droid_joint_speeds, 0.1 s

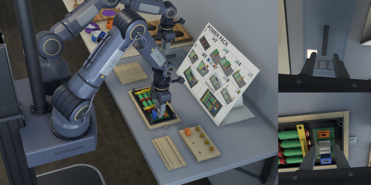R joints -26 48 -18 103 -11 35 23, 457 -109 46, 0 0 -100, -2 -100 0, 38. L joints 8 63 6 46 -27 72 4, 656 272 83, 0 0 -100, -1 -100 0, 36. Torso joints 526. Base. Camera -120 -1261 1169, 30 72 -63, 93 -37 2

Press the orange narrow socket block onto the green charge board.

[-0.01, -0.35, 0.01, -0.04, -0.05, 0.39, -0.15, 0.65, 0.00, 0.00, 0.00, 0.00, 0.00, 0.00, 0.00, 0.67, 0.000, 0.000, 0.000, 0.00]
